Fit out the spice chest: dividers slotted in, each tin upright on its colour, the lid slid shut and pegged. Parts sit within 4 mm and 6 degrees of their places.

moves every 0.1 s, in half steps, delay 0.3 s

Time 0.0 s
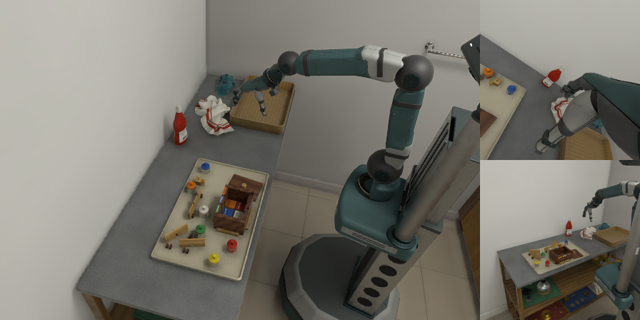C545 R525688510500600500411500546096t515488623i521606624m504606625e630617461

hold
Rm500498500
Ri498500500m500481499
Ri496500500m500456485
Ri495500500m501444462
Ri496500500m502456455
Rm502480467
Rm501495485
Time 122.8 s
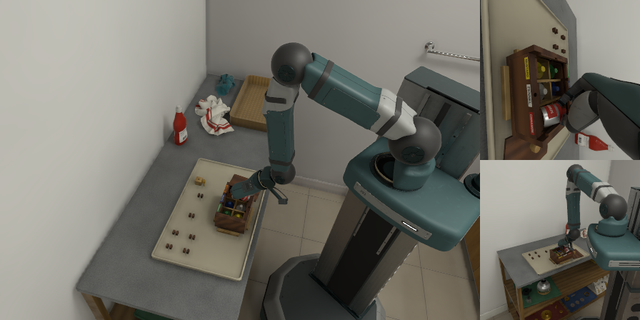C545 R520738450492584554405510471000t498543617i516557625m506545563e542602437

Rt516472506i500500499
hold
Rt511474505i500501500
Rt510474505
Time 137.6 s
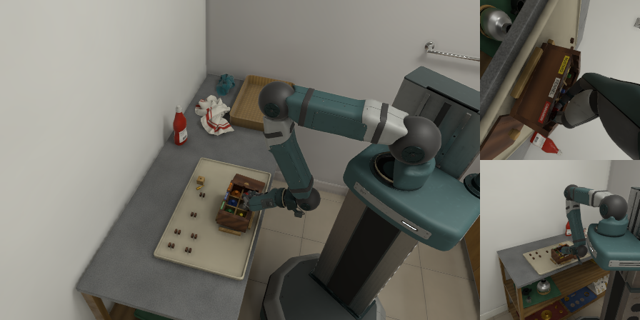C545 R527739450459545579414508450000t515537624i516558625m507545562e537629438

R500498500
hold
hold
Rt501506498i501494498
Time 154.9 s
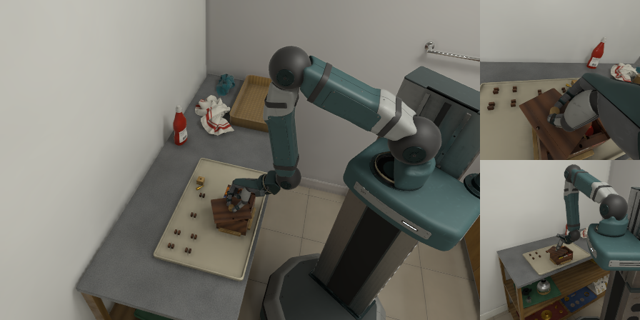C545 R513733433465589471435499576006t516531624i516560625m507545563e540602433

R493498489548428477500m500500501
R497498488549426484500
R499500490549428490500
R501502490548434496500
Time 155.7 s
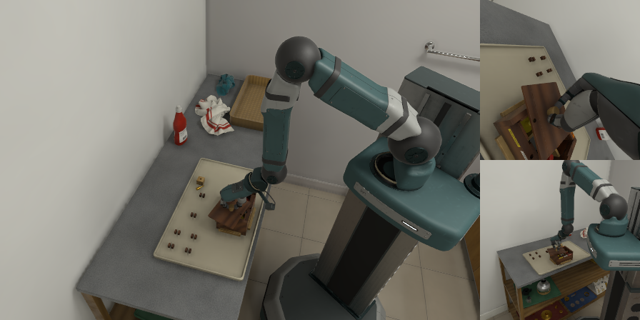C545 R512733432497596526400500490006t516531624i516560625m507545564e542593425

R504502496525474510500
R504502496520482507500
R502502498512490505500
hold
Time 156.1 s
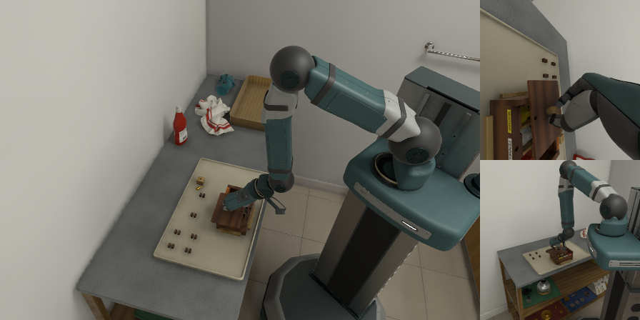C545 R512733432481586547407500462006t516531624i516561625m507545564e539597423

hold
hold
Rt499503499i500497499
Rt500501500i500500501
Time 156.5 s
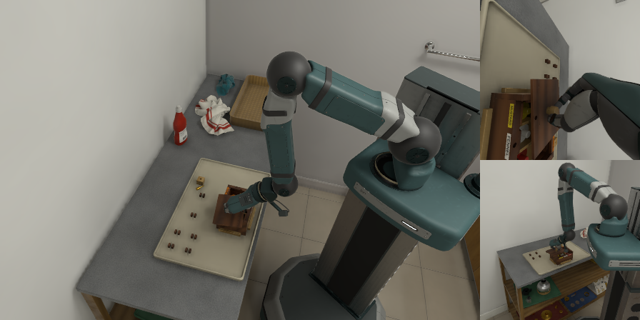C545 R513733431475582551410500456006t516531624i516560625m507545564e538600422

Rt500498500i500502500
Rt500496500i500504500
hold
Ri500504500
Rt500499500m500498504
Rm500499504
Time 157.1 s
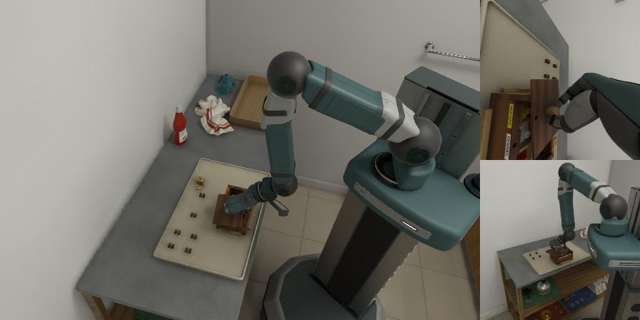C545 R513733431475582551410500456010t516529624i516563626m507545564e538600422

Rm500497505
Rm500500506
hold
hold
R500488500i499500500m500500502
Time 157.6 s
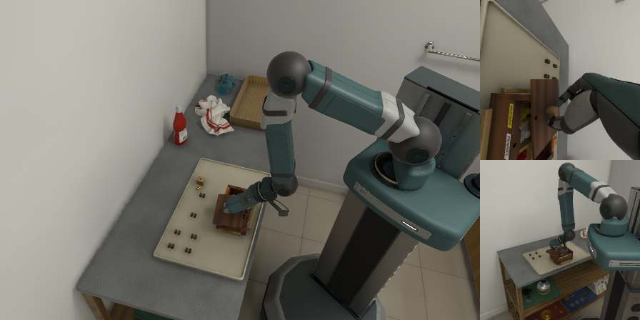C545 R513733431475582551410500456013t516527624i516567626m507543568e538600423

R500476500m499500502
R500472502494506500500
R500476502484516499500
R498482506470530498500
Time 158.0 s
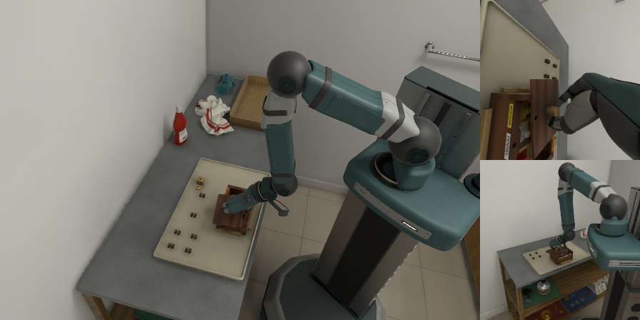C545 R513732431475582551410500456013t516527624i516567626m507543573e538599422

R495486508460542495500
R493486508450552494500
R495486510448560494500
R497488510452558495500
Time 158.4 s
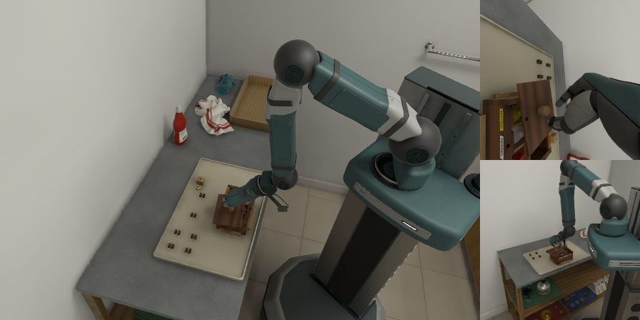C545 R513727432482588544406497467013t516527624i515567626m506543574e542592423

R499490508460550495500
R500494506472536498500
R500496504482524499500
hold
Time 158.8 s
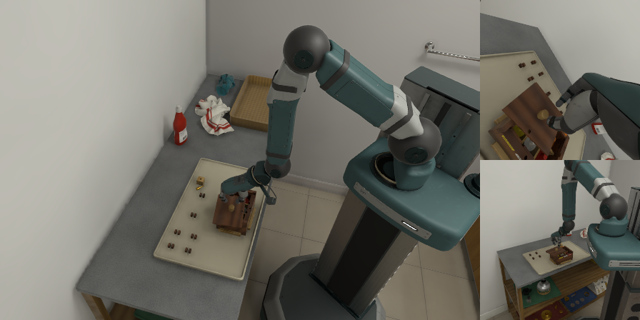C545 R512725432497599514400496508013t516527624i515567626m506543574e546586425

hold
hold
R500500500500500500500t499499501i500502500m500501501
Rt499491502i500511502m500499510
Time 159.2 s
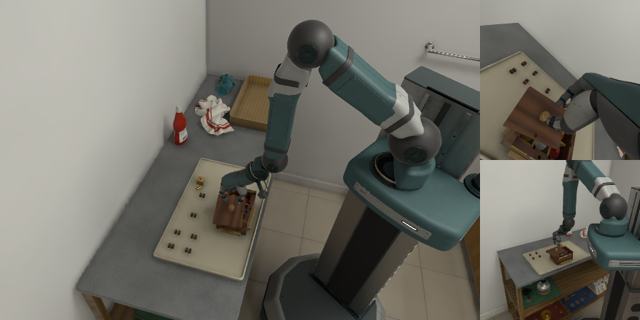C545 R512724433500600500404500527013t516527624i515567626m506543574e547584426

Rt499477502i502525501m499512532
Rt500468500i503532499m498542548
Rt501471498i504527497m498556541
Rt501480496i504515497m499547520
Ri504507498m500526502
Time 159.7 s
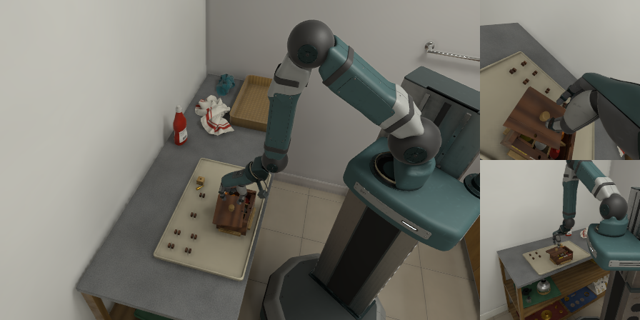C545 R512724433500600500404500528026t515519626i515578628m506543586e547584427

Rt500496499i502503499m500514499
hold
hold
hold
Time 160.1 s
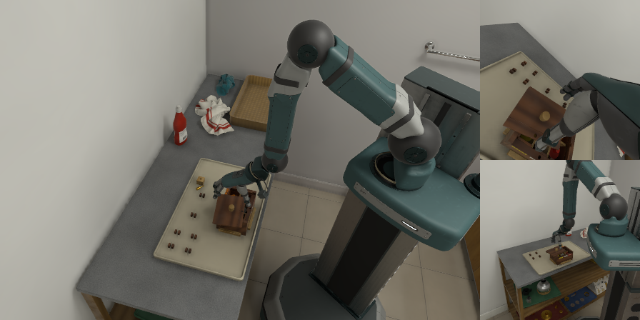C545 R512724433500600500404500527096t516489623i520604625m504598625e547584427

Rt500508501i500487501m500491500
R500502500t500511501i500484501m500488500
R500504500t500515501i500485501m500488500
R500508500t499513500i500488500m500488500
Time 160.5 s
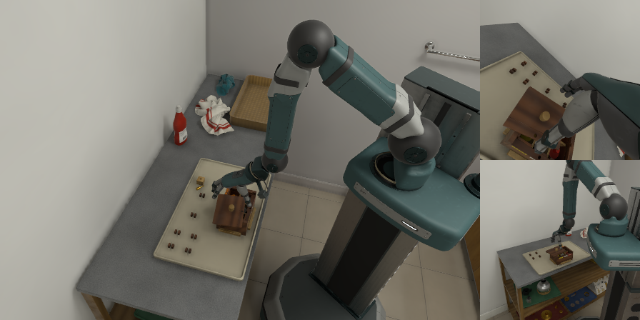C545 R512724433500600500404500527096t515488623i521606624m504606625e547584427

R500510498t499512500i500487500m500488500
R500510498t500513500i500488500m500488500
R500510498t500513500i500488500m500488500
R500510500t500511500i500488500m500488500
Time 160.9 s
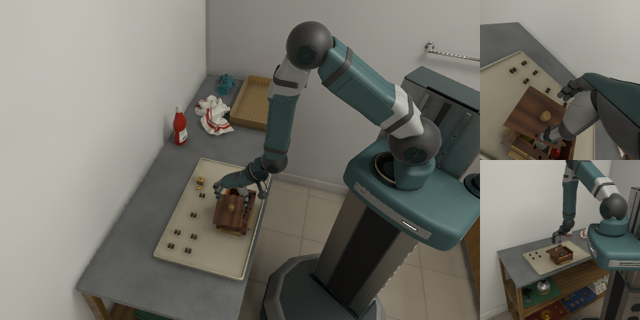C545 R512725433500600500404500527069t515504624i521586625m504590625e547585427

R500510500t500510500i500489500m500488500
R502510498t500509500i500495500m500489500
R502510498t500508500i500497500m500495500
R500510498t500503500m500496500
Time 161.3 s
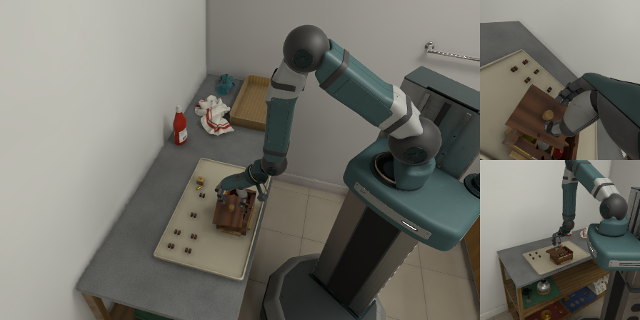C545 R512728432500600500404500527040t515518624i521571625m504575625e546587427

R500510500t500500499i500498500m500499500
R500510500t501504499i500496499m500497499
R500510500t501500500i500499500m501500500
R500508498t500504500i500498500m500499500
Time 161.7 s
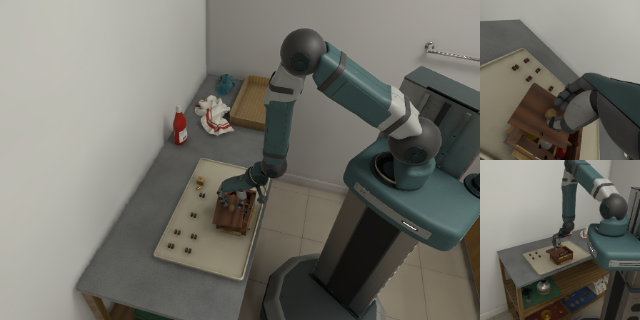C545 R512730432500600500404500527026t515526625i521567625m504567625e545589427

R500506498t500505499i500498499m500499499
R500506500t499500500i500502500m499500500
R500506500
R500504500t500497501i500503501m500501501
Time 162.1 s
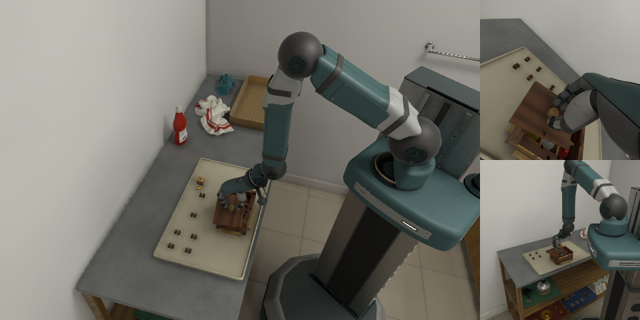C545 R512732432500600500404500527022t516528624i521564625m504566625e543591427

hold
hold
hold
Rt500506500i500494500m500495500
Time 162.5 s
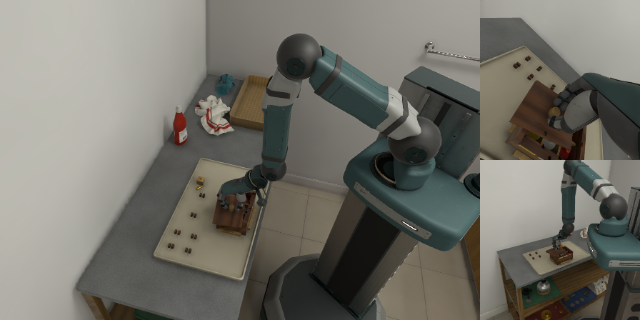C545 R512733432500600500404500527024t515527624i521566626m504566625e543592427

hold
Ri500494500m500495500
Rt500505500i500494500m500495500
R500502500t500499500i500499500m500495500
Rm500495500
Rt500502499i500498499m500499499
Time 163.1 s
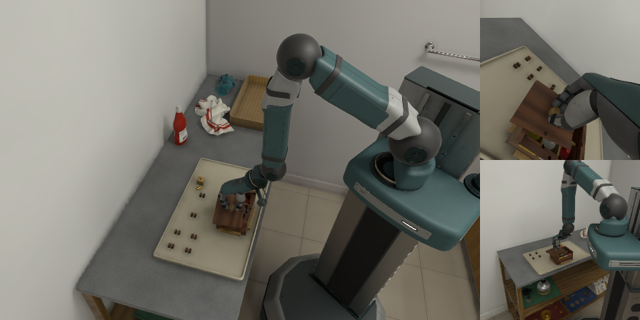C545 R512733432500600500404500527015t515532625i521561626m504561625e543592427

Rt501512497i500491498m500498499
Rt502520494i499487496m500497498
Rt502520494i499487496m500495498
R500500500t502518494
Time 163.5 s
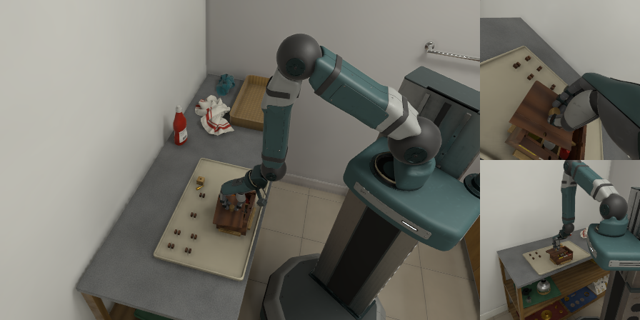C545 R512733432500600500404500527013t515531625i521560626m504558625e543592427

hold
Rt502518494i499486495
hold
hold
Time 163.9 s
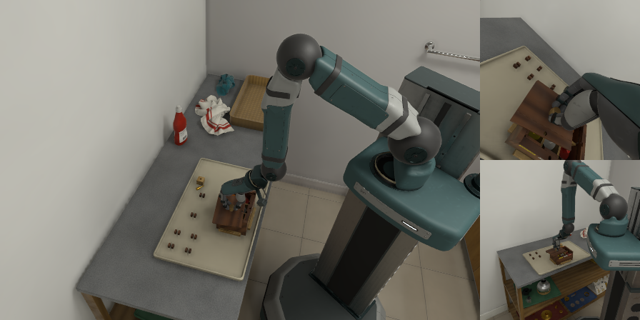C545 R512733432500600500404500527010t515533624i521559626m503558625e543592427

Rt502519493m501494497
Rt502520493i500485494
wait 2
R502492500t502521492i498485494
R504484500
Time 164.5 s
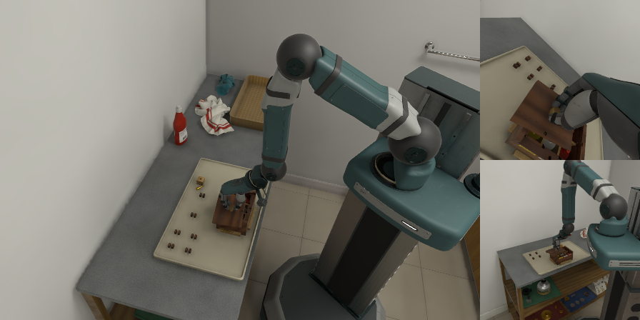C545 R512733432500600500404500527010t515533624i521559626m504558625e543592427

R516484501t503522492
R532490500500502500500i499484494
R554494502500504498500t503524491i499483493m501493497
R574496505500508498500
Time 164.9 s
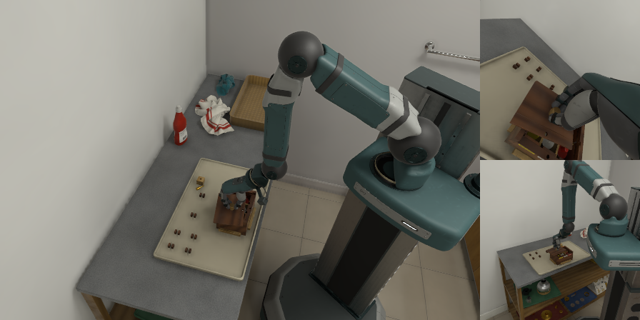C545 R513731432500600500404500527010t515533624i521558626m504558625e544591427

R586498506500510498500
R590500505500510498500m500493497
R586500504500510496500
R574500503500510498500
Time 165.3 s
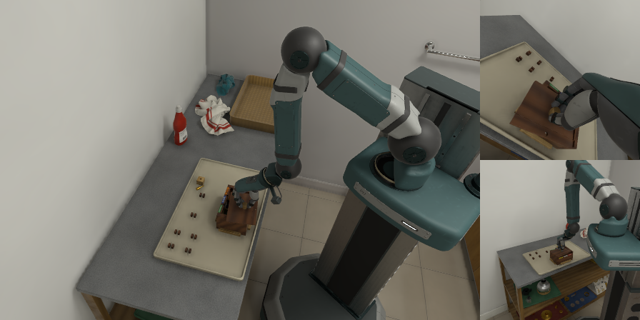C545 R526730433501600500405501531009t515534624i522558626m505558625e545589430

R554504504500508498500
R536512503500506498500
R516520501
R506522500
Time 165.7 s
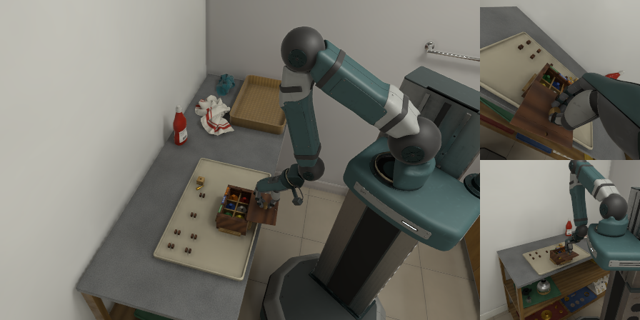C545 R542730433502600499407502538009t515534624i522558626m504558625e546591435

R500514502
R500506502
Rt504524491
hold
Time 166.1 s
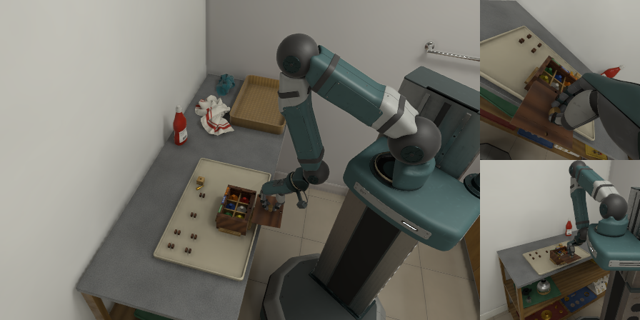C545 R546734433503600499408503539009t515534624i522558626m504558625e544597438

hold
R496500502498504502500
R490502503496508504500
R486504505496506502500
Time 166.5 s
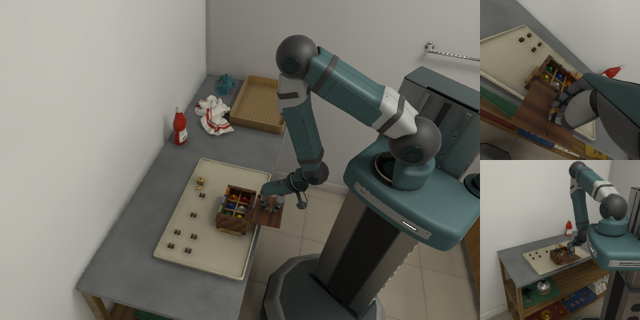C545 R546734434503600499408503539009t515534624i522558626m504558625e544598438

R486504505498504502500
R488504503
R490506501500500500500
R488506503
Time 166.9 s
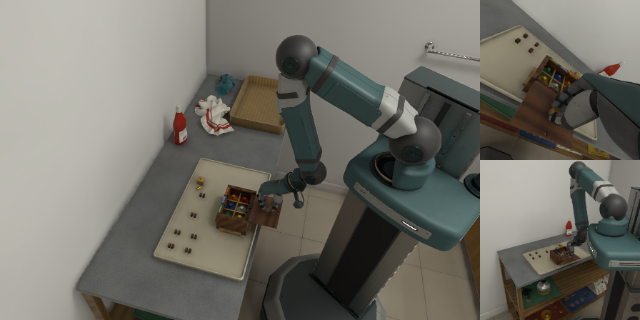C545 R543735434501600497410503543009t515534624i522558626m504558625e544598439

R486504505
R488500505
R490500503
R492500503
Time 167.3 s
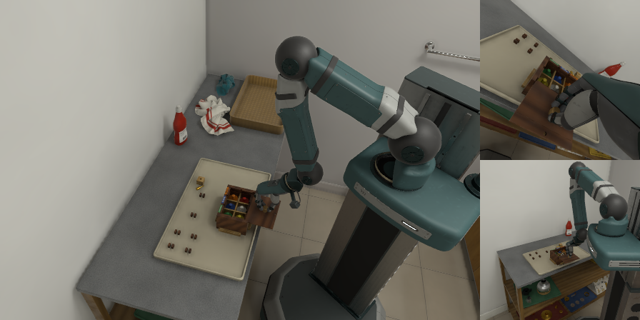C545 R541736435501600497410503543009t516533625i522558626m504557625e544598438

Ri498482492m500496498
hold
hold
Rt500521492i498485494m500498499
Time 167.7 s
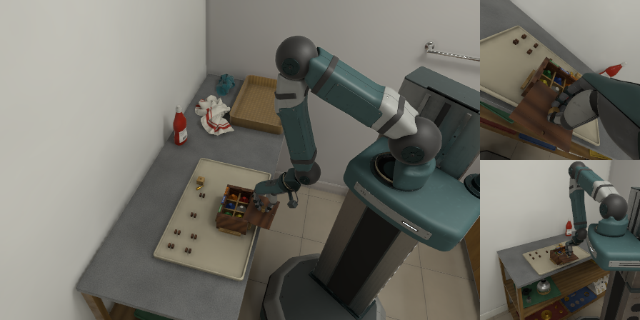C545 R540736435501600496410503543009t517533625i522558626m504556624e544598438

R498500504t500518494i498487495m500499500
R500500504t500516495i498488496m501500500
R502500504502498500500t499515495i499490496
R502500504t499514496
R502500502i499491497m500501500
R502500502t499513496
